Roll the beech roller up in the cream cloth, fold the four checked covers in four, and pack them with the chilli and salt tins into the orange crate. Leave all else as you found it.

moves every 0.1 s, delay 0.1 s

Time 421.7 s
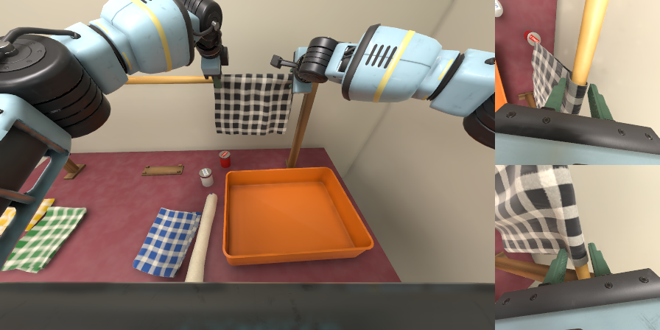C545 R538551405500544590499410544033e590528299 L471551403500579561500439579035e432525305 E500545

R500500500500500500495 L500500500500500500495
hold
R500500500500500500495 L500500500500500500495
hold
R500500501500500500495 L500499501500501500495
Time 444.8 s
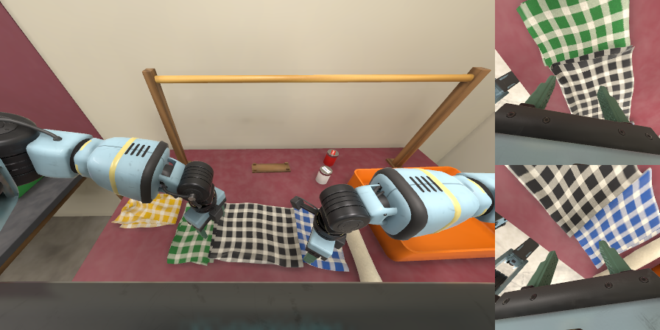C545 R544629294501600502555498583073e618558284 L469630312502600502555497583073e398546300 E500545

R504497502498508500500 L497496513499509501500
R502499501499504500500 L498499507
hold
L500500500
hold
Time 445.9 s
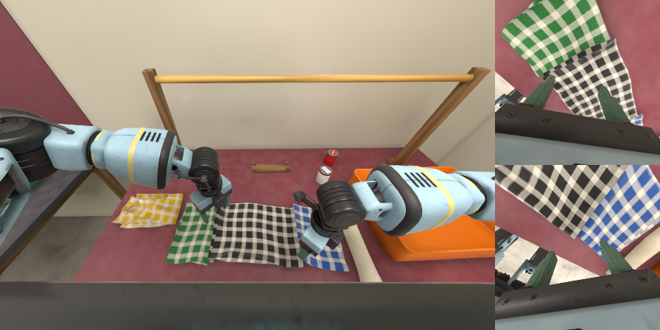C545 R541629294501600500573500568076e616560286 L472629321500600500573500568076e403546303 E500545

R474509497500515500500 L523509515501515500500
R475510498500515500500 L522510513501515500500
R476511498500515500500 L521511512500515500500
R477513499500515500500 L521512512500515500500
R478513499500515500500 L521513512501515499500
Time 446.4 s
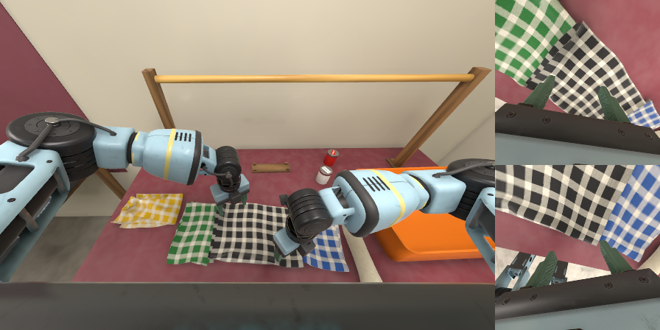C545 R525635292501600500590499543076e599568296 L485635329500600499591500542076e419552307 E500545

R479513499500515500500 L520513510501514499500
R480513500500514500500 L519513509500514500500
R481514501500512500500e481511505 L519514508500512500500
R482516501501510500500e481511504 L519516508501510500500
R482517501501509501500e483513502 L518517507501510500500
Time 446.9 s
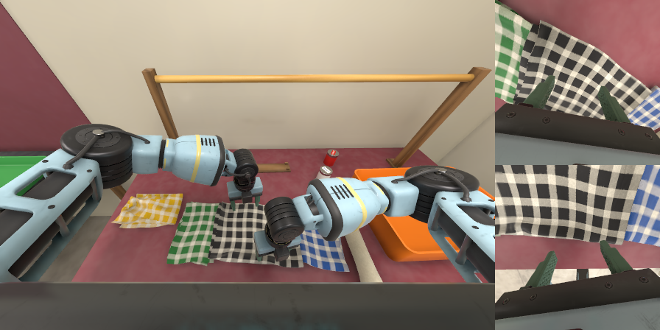C545 R515642293501600499598499520076e590574299 L495642334501600499598500520076e429557308 E500545

R483519501500509501500 L518519506500510500500
R485520502500509500500 L517519506500509499500
R486519502500509500500 L516519505501509499500
R489516502500507500500 L513516503501507500500
R493511502500505500500 L509511502500505500500
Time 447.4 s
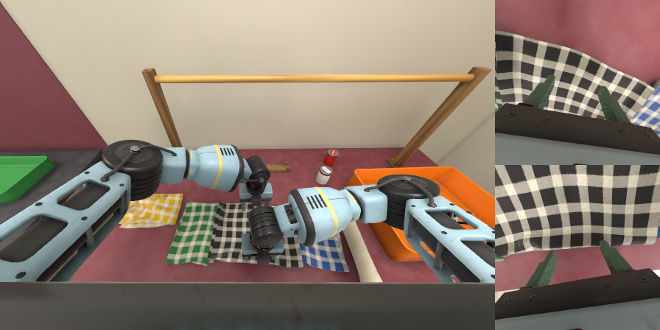C545 R506653293501600500600499501076e580583299 L505652338501600500600499501076e443567306 E500545

R496506501 L504506501
hold
R500500500
hold
hold
hold
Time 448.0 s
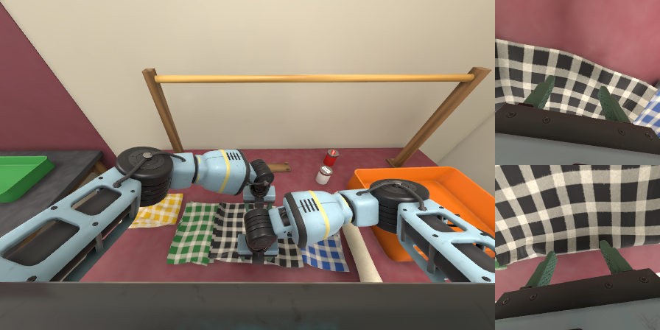C545 R505655294501600500600499498076e579584299 L506655338501600500600499498076e444568306 E500545

R499503500 L499503500
R498506501500501500500 L498506500
R497509501 L498509500
R497510501500500501500 L498509501
R498509501 L499508501
R499507501 L500507500501501501500
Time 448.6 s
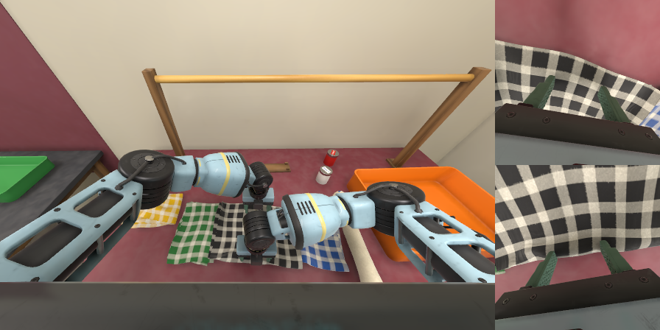C545 R504659294500600500600500498076e578587298 L505658338501600500600499498076e444571305 E500545

R499505500 L500505500
R500504499 L500504500500500500500
R500503500
R500503500500501500500
hold
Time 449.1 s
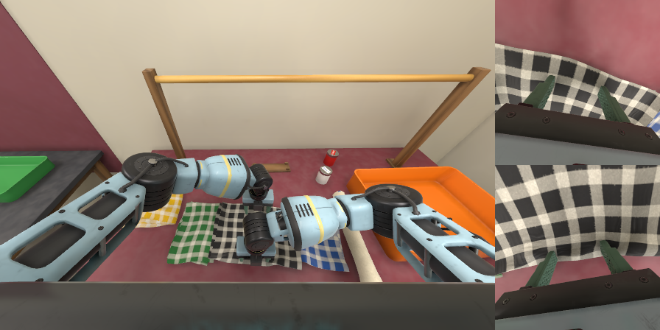C545 R503661295500600500600500498076e578588298 L506660339500600500600500497076e445572305 E500545

hold
R500502500500500501490 L500502500500500500490
R500502500500500501490 L500502500500500500490
R501502500500500501490 L500502500500500500490
R500502500500500501495 L500502500500500499495
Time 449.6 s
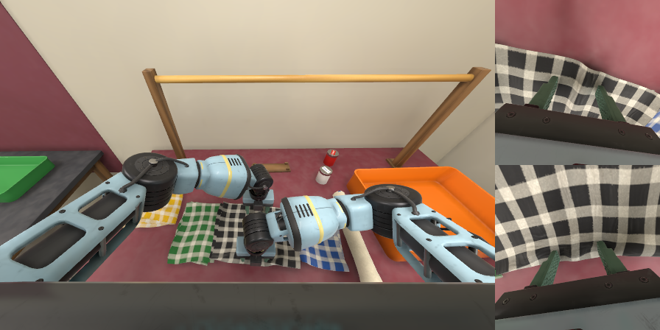C545 R503661295500600500600500498065e578588298 L506660339500600500600500497066e445572305 E500545

hold
L499502500500500500497
R500502500499500500497
R500502500499500501490
R500502500500500501500
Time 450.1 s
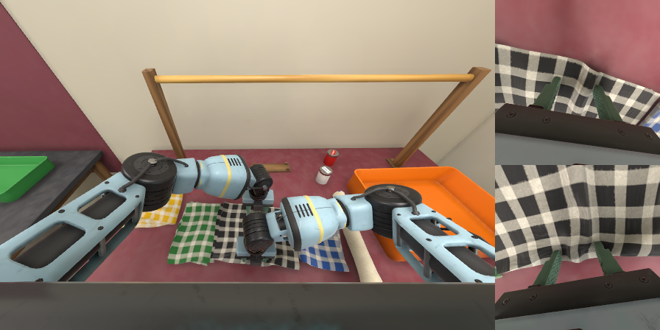C545 R503661295501600500600499498053e578588298 L505660339500600501600500497059e445572305 E500545

R500502500500500500509
hold
L500503500499499500503
R501502500500501501490 L500503500499499500490
R501503500500501501490 L500503500500500500490
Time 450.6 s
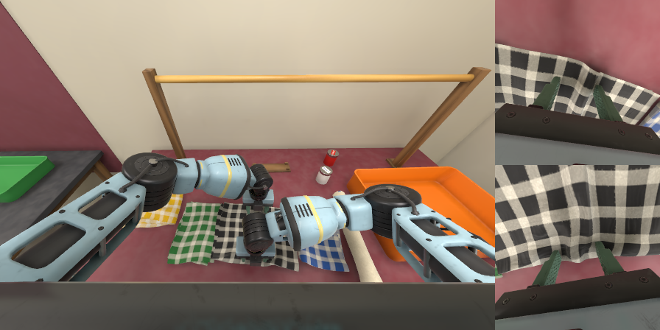C545 R503661295501600500600499498061e577588298 L506660339500600500600500498062e445572305 E500545

R501503500500500500490 L500503500500500500490
R500503500
L499503500500500499497
hold
R500503500499500501490 L500503500500500500490
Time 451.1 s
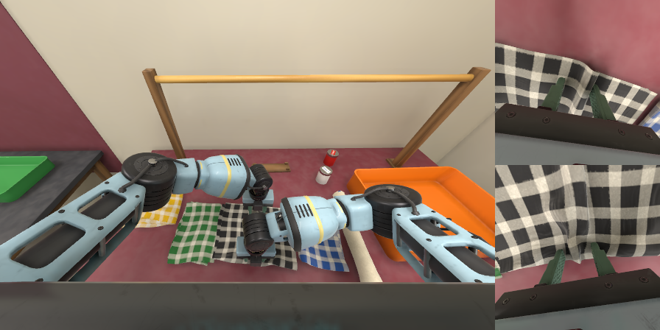C545 R503661295501600500600499498046e578588298 L505660339501600501600499497044e445572305 E500545

R500503500499500501490 L500503500499500500490
R500503500500500501494 L500503500499500500496
Re500498501
hold
R500503500
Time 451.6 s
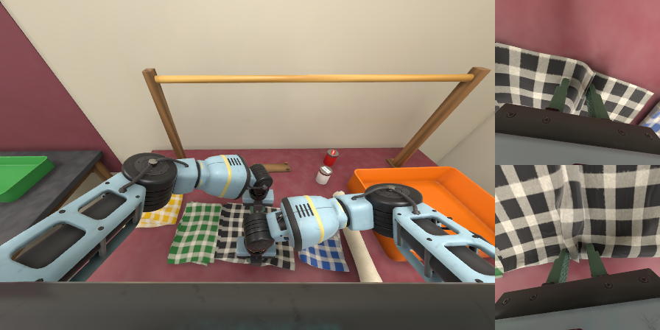C545 R503661295500600500600500498031e578587298 L505660339500600500600500498031e445572305 E500545

R500503500500500500490 L500503500500500500490
R500503500500500500490 L500503500500500500490
R500502500499500500493 L499502500500500500493
hold
R500502500500500501497
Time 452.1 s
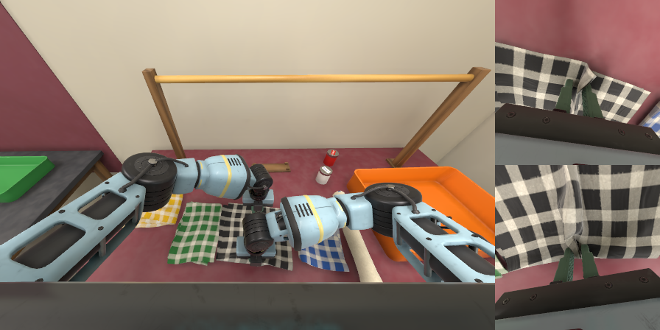C545 R503661295501600500600499498015e577587298 L505660338500600500600500497015e445572305 E500545

L500503500500500500497
hold
hold
R501502500499500500494 L499502500500500500494
R501502500499500500494 L499502500500500500494
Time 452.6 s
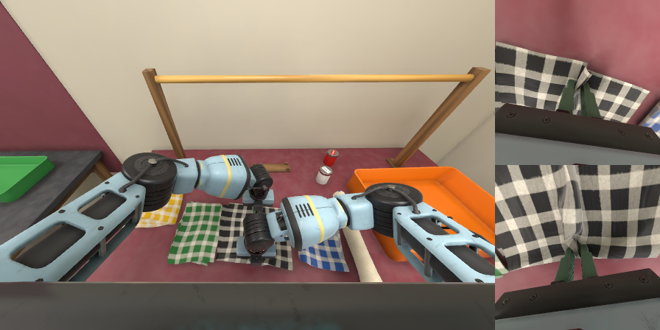C545 R503661295500600500600500498005e578587298 L506660338500600501600500497005e445572305 E500545

L499502501
R500502499
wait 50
R500500499 L499500501
R500498499 L499498501
R500495500 L499495501
R500491500 L500492500
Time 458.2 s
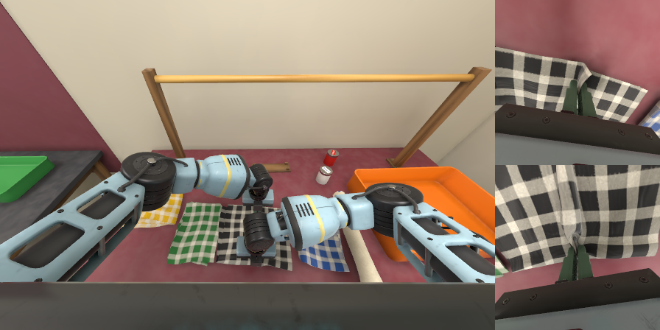C545 R503660294500600500600500498005e578586298 L505659338500600501600500497005e445571305 E500545

R500489500 L500490500
R501488500 L500488500
R501486500 L499486500
R500485500 L499486500
R500488500 L499487500
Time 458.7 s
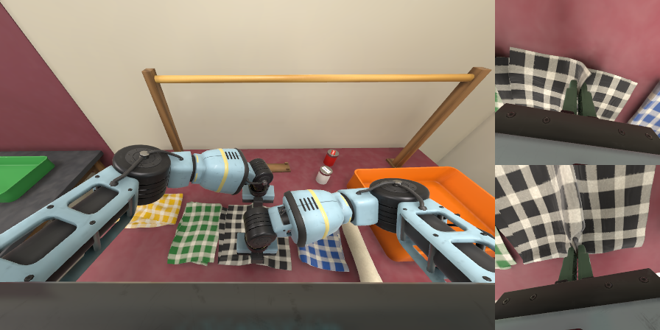C545 R504653294500600500600500498005e579584299 L505653338500600501600500497005e443568306 E500545

R501491500 L500491500
L500496500
R500499500
L500500500
hold
R500500500 L500499500
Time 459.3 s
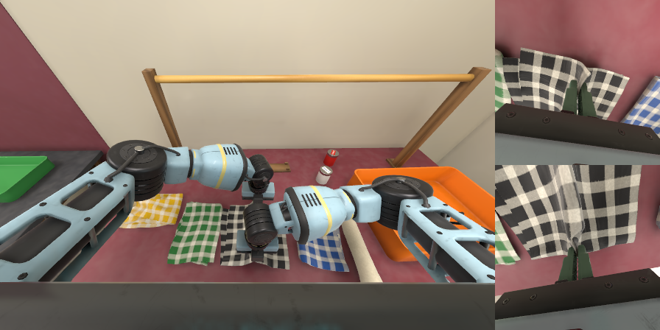C545 R504650295500600500600500498005e579582299 L505650338500600501600500497005e442565307 E500545

R500496500 L500496500
R500491500 L500491500
R501486500 L500486500
R501483499 L500483500
R501482500 L500482500
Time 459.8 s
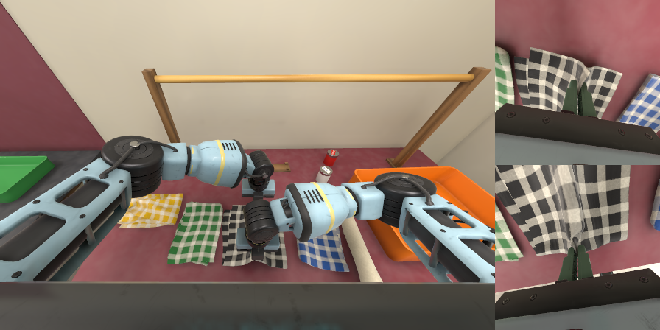C545 R504645294500600500600500498005e580580300 L505644339500600501600500497005e440561308 E500545

R501482500e500487504 L500482500
R501482500 L500482500
R501481500 L501481501
R502482499500501499500 L501482500
R503482500 L502481500
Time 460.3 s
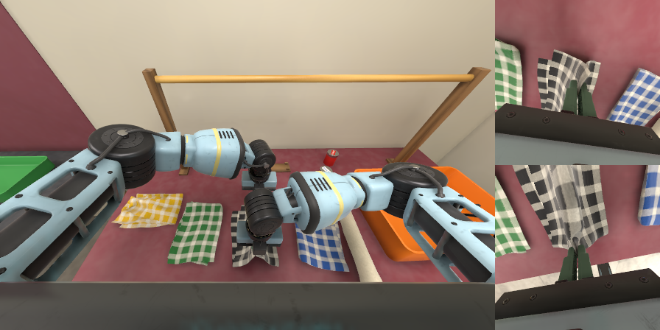C545 R504636295500600500600500498005e581575302 L505635339500600501600500497005e439557308 E500545

R503482500500500499500 L503481500499500499500
R505482500 L504482500
R505482500500500498500 L505482500500500499500
R506482500 L506482500
R506482500 L506483500500500499500e502488500
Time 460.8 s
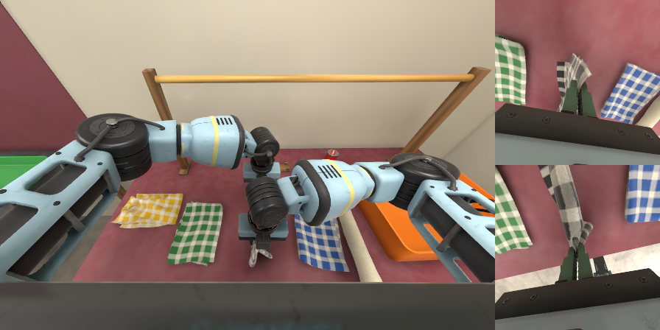C545 R507626294502600500600498497005e582569303 L508625338502600500600498497005e438552308 E500545

R507483500500500499500 L507483500500500498500
R506487500 L506486500
R503491500 L503490500
R502495500499500499500 L502496500
hold
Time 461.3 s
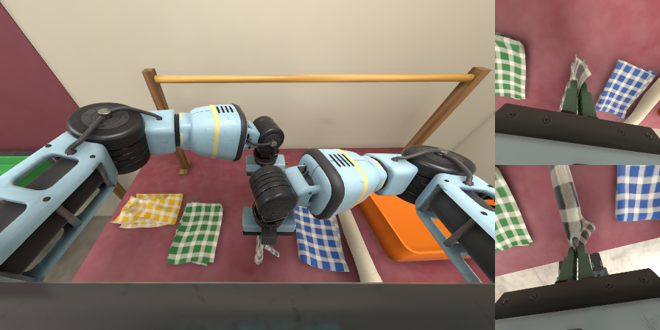C545 R509618294503600500600497497005e584565303 L510617338504600500600496497005e440547308 E500545

hold
hold
hold
hold
hold
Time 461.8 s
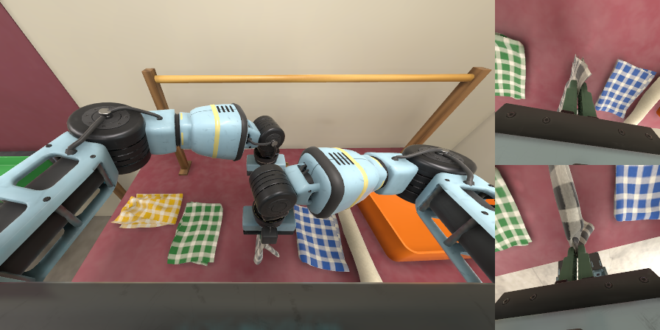C545 R510618294504600500600496497005e584565303 L510617338504600500600496497005e440547308 E500545

hold
hold
hold
hold
hold
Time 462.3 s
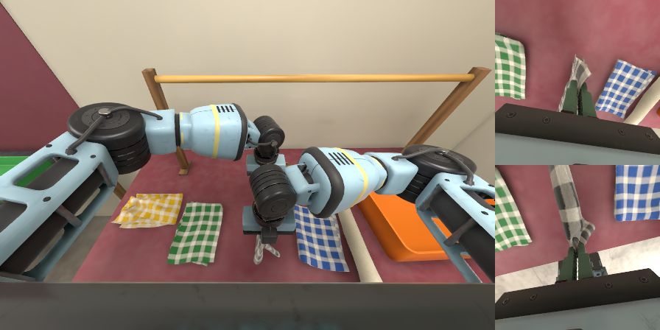C545 R510618294504600500600496497005e584565303 L510617338504600500600496497005e440547308 E500545

hold
hold
hold
hold
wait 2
R511500500500500499500 L511500500500500499500
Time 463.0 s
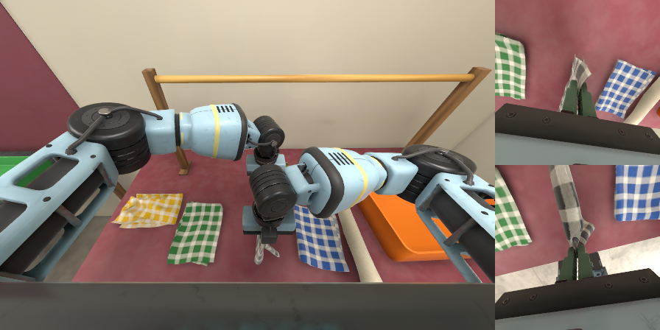C545 R510618294504600500600496497005e584565303 L510617338504600500600496497005e440547308 E500545

R522500499500500497500 L523500499500500497500
R532501499500500496500 L533500498500500495500
R536501499500500495500e526492490 L536500499500500494500
R534501499500500494500 L534501499500500494500
R529501499500500493500 L529501499500500494500
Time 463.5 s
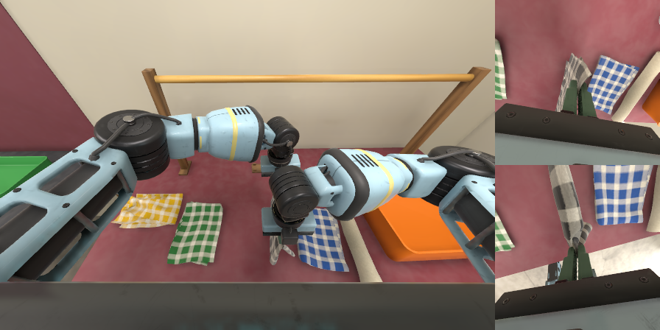C545 R523618294510599500599490497005e593563300 L524617338511599500599489497005e448549307 E500545

R523503500500500493500 L522503499500500494500
R517502500500500494495 L517502500500500494500
R511503500499500494500 L512503500500500494500
R507503500500500494500 L507503500500500493500
R500506500500500493500 L500506500500500493500
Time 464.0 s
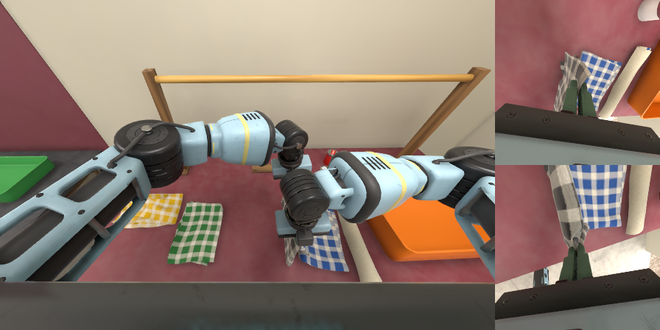C545 R534620294522598499598478497004e598561298 L535619338522598500598478497004e454553306 E500545

R493510500500500493500e478496511 L493509500500500493500
R489513500500500493500e473492513 L489512500500500493500
R488513501500500493500e471497512 L487513500500500493500
R487512500500500494500e472504510 L486513500499500494500
R486512500500500494500e472501509 L486512501499500494500
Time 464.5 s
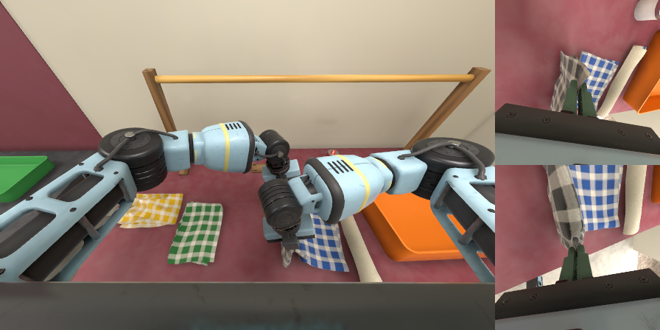C545 R529626294534594499594466497004e587560303 L530625338534594499594466497004e444558307 E500545

R486511501500500494500e470494508 L486510501500500494500
R485511501500500495500e471497506 L485511500500500494500
R485511500500500495500 L485512500499500495500
R486512500500500495500 L485512500499500495500
R485512500500500496500 L486511501500500496500
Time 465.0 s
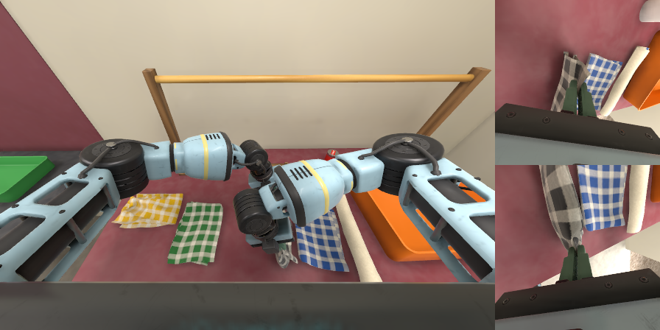C545 R521632294544590499590456497004e569562307 L521632338544590499590456497004e429565307 E500545

R484514500500500497500 L485513500500499497500
R484514501500500498500 L484514500500500498500
R484515500 L484516500500500498500
R484515500500500499500 L484516500
R485516500500500498500 L484515501500500499500
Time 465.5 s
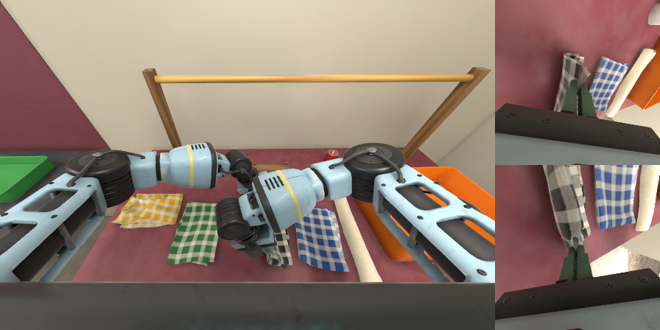C545 R513639294547588499588453497004e560567307 L514639338548588499588452498004e422570306 E500545

R485515501500500498500 L485515501500500498500
R485514501 L486515500
R486514501500499499500 L486514500500500499500
R486514500 L486513501
R486513500 L487514501
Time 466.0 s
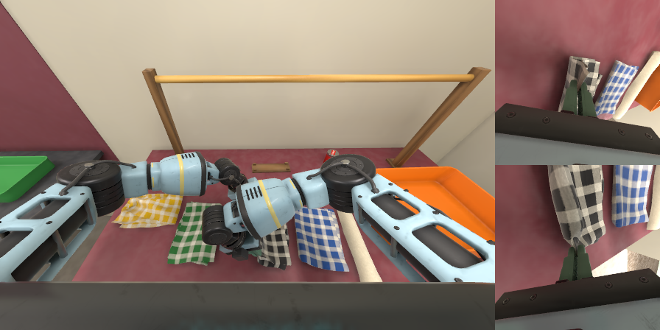C545 R505648295550586498586450498004e550572305 L506647339550587499587450497004e416574303 E500545

R487513500 L487513500
R488513500 L487513500
R488512500 L488513500e494503497
R488512500 L489512500
R489511501501500500500 L489510501
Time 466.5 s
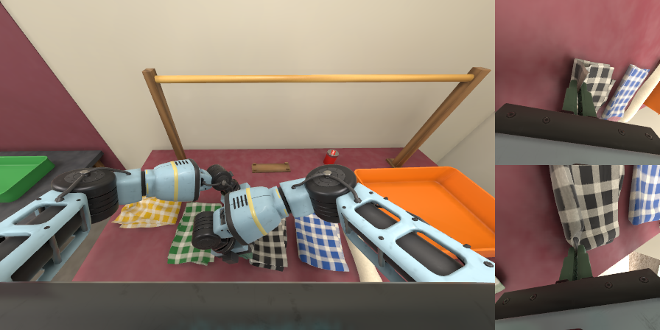C545 R498654295550586498586450498004e542577302 L499654339550587499587450498004e412578301 E500545

R492509501 L491509500
R494506500e493501498 L495506500
R497503500e496499500 L498503500
Re499499500
hold
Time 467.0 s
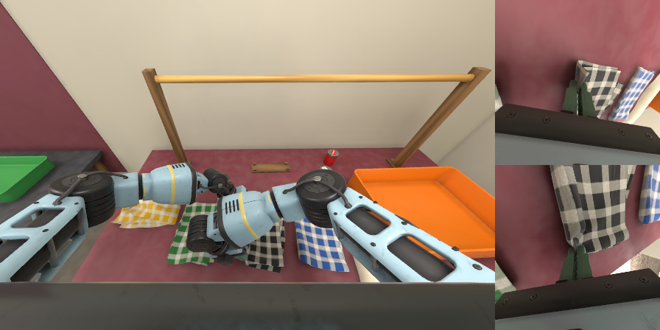C545 R495658295550586499586450498004e537579300 L496657339550587499587450498004e410580300 E500545

hold
L500501500
R500501500
R500501500500500500520 L500500500500500500520
R499501500 L499500500
R498500500500500501500 L498500500
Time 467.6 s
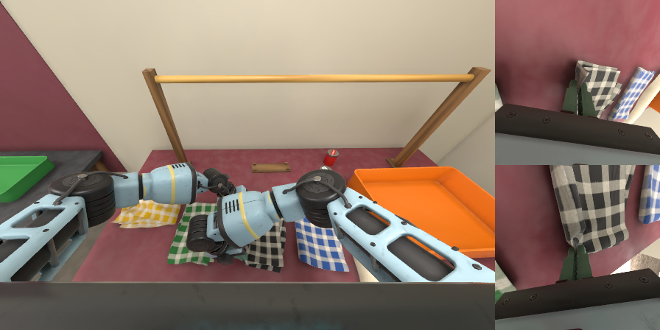C545 R495658295550586499586450498006e537579300 L496657339550587499587450498005e410580300 E500545

R496499500500500502500 L496499500500500501500
R494499500500500503500 L494499501500500503500
R491499500500500505500 L491499501500500505500
R489498500500500506500 L489499500500500506500
R487498501500500508500 L487498500500500508500
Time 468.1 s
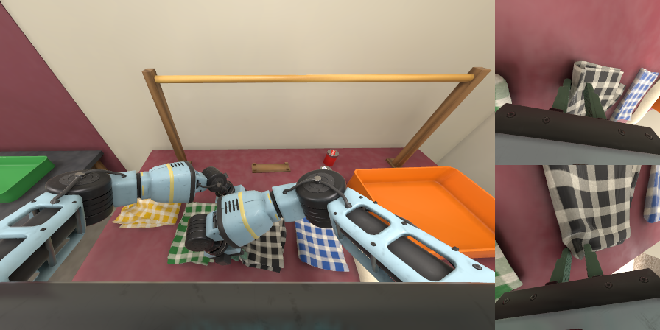C545 R491658295545589499589455498024e538579300 L492657339545589499589455498024e409577300 E500545

R486497500500500509500 L487497500500500509500
R487492500500500510500 L487493501501500510500
R490488500500500511500 L489488500501500512500
R493481500500500513500 L492481500500500513500
R497476500500500513507e525486510 L495477500500500513507
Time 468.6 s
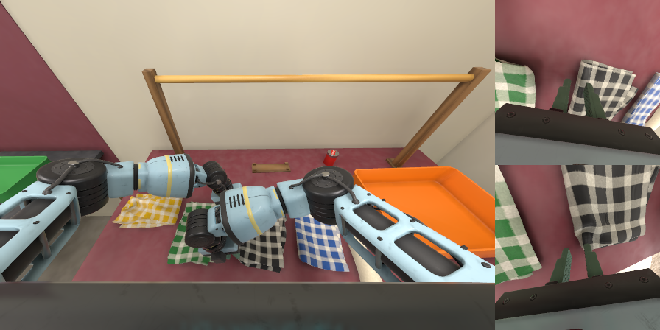C545 R485654295530595499595470498024e542578302 L486653339530595500595470498024e410571302 E500545

R503475501500499511500e526484509 L492476502500499511500
R508476500499497508515 L487477503500497508519
R514473500499495509500 L482474505499495507500
R519470500499494510503 L478473506499494507503
R525474500499494507500 L479477505499495506500
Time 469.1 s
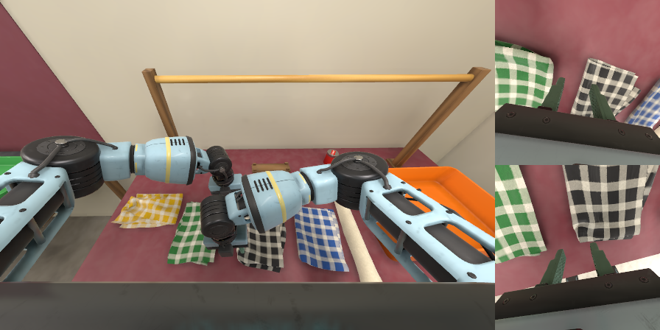C545 R488641295510599500599490502044e557570306 L480640340512599500599488502044e411559305 E500545

R529480500500494503503 L481483504499497504500
R531484499500495502500 L482486505500498502500
R532485499500495501500 L482487505500498502505e490488497
R534487499499494500500e535486494 L484489504500498502500
R537488499499494500504e537485492 L485490504500498502500
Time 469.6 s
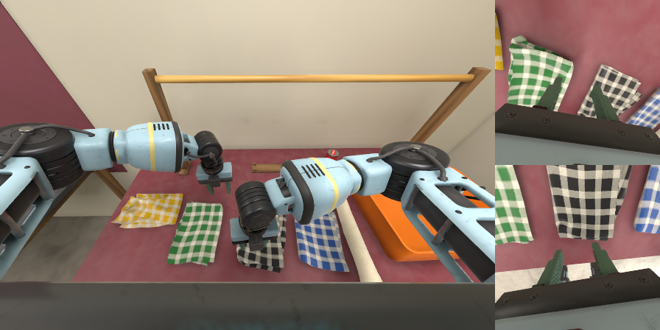C545 R505629295502600501599498514050e581562305 L469630343505600500599495509052e404551303 E500545

R539489499500495500500 L485491504
R541490498500495501503 L486493503500498501504
R543491498500495501500 L487492503500498502500
R545493499500495500500 L488494503500498502503
R547495498500494500500 L489496502
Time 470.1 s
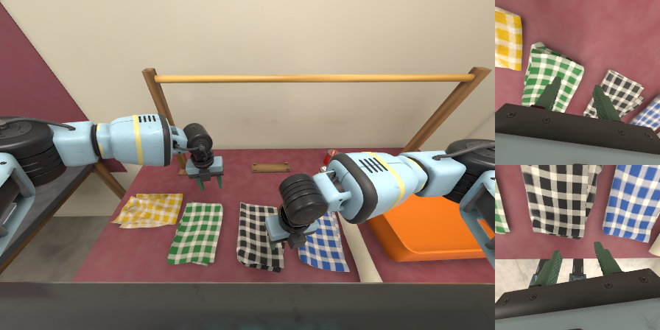C545 R525623294500600501597499523057e601557297 L462626344503600500599497512056e401549302 E500545

R547496498499494500503 L491497502500499501500
R539498498499496500500 L494498501500499502500
R528499498500498500500e524494476 L496500501
R514500499500499500500
L499500500500499500500
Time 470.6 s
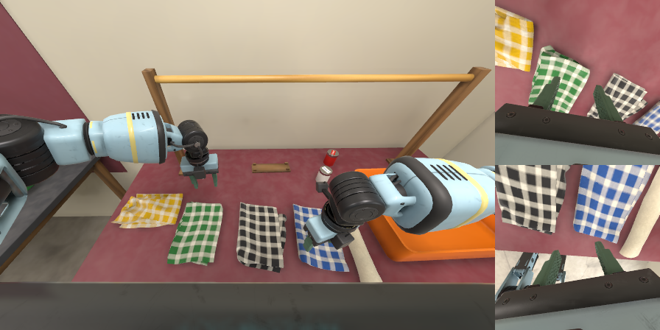C545 R547622293500600500595500531060e621554281 L458624345500600501599500514059e399548301 E500545

hold
hold
R500501500 L500501500
R500506500499500500500e501516501 L500508499499500500500e498513502
R500515499e503536502 L500519499498500500500e494530506
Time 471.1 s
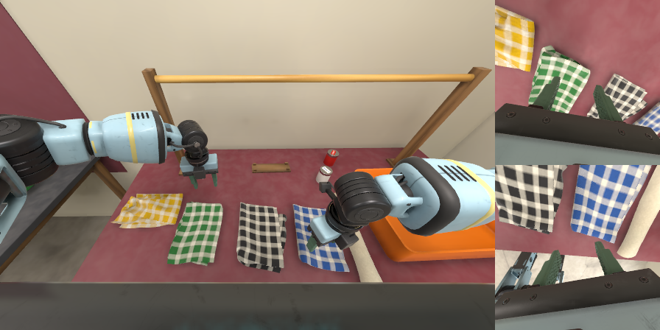C545 R548622293500600500595500532060e622554280 L458624345500600501599500515059e399548301 E500545

R500524499498500500500e504550505 L500528498498500500500e490542509
R500526500e503553505 L500527500e489545508
R500527500e502550503 L500524501e490543506
R500527498499500500500e501541503 L500520501e492536505
R500530496497500500500e500536504 L500518500e494532505
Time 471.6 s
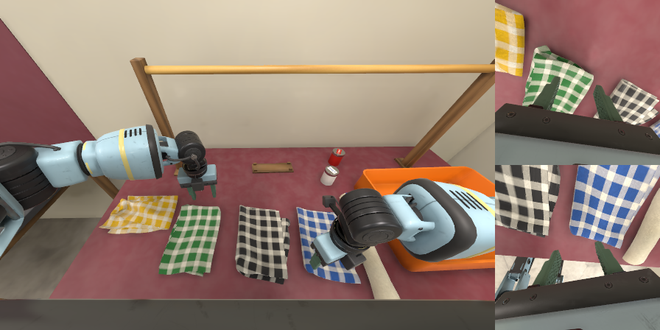C545 R548624281500600497595501532060e624570271 L458627333500600498599500515059e394560294 E500545

R500532494496500500500e500533504 L500516501e494531504
R500531494495500500500e500531504 L500516501501500500500e495531503
R500528495495500500500e500529504 L500515502e496531503
R500525495496500500500e500528504 L500513502501500500500e496531502
R500517496e500522504 L500507501501500500500e497527501
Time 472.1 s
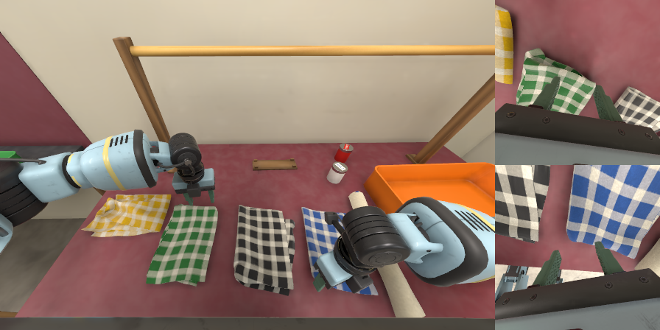C545 R548626270500599488595504531060e624573265 L458622326500600499599500515059e391563288 E500545

R500507499 L500500501e498515500
hold
hold
hold
hold
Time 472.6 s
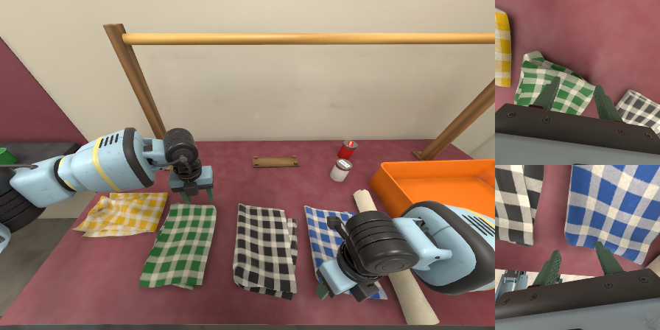C545 R548625268500599488595504531060e624572264 L457619325500600500599500515059e391563286 E500545

R493494502500501500500 L501500499
R485486505501503500497 L502499499500501501500
R476480508503504500500 L502499500500502501500
R471477509503505501500 L502499499500502501497
R467478509503506501500 L503499499500502502500
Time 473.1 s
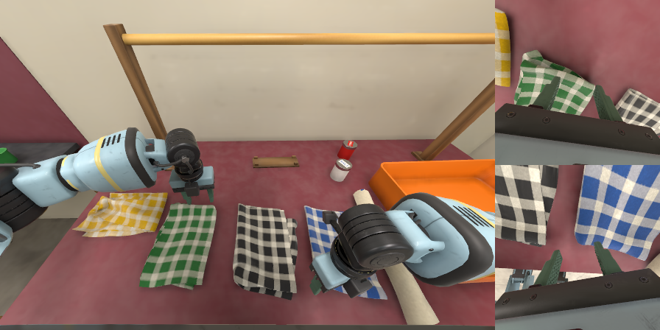C545 R540619271499600491596504527057e615571274 L458618325499600500599501513059e392563287 E500545

R466483508503506501500 L504499499500502502500
R464490507503506501500 L504499499500502501500
R462495505502505501497 L503500499500502501500
R459499504501504501500e458502522 L503500499500502501500
R455501503500504501500 L503501499500502501500
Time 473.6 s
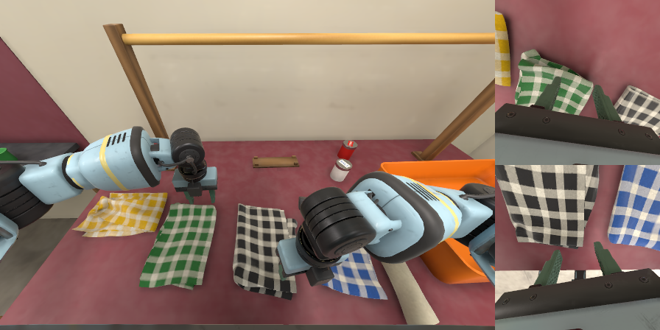C545 R522612274497600495598504518054e599572286 L460618324497600500599503510056e394562288 E500545

R452503503500504501500 L503501499500502501500
R450503502500504502500 L503502498500502502500
R450503502500504502500 L504501499500502502500
R451504502500504502500 L504501499500502501500
R453505502500504501500 L503502499500502501500
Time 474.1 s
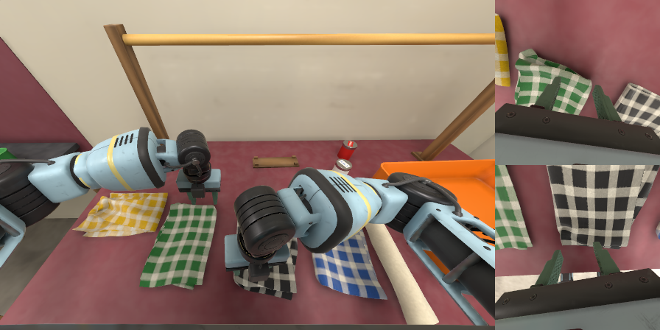C545 R497613276494600496599506510054e573575294 L462618324494600500600506506056e396562290 E500545

R455505502500504501500 L503503498500502501500
R459505502500504502500e464499500 L504503498500502501500
R465506501500504502500 L504503498500502501500
R472508501501504502500 L504503499500502501500
R477510501500503501500 L504505499500502501500
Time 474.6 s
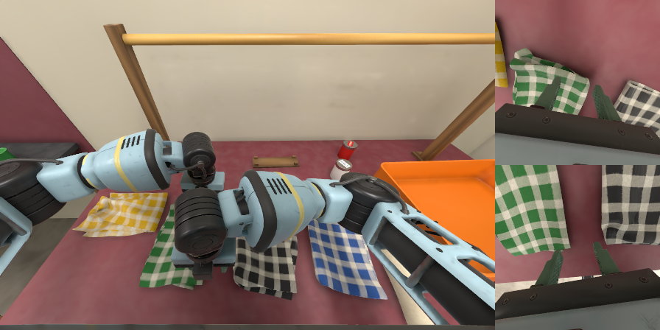C545 R472616277492600496600508502054e549576294 L464620323492600501600508502056e399563291 E500545

R482515501500502501500 L504509498499503501500
R485519500500502501500 L504512498
R490518499500502501500 L504511498500502500500
R494513500 L503508499
R498506500
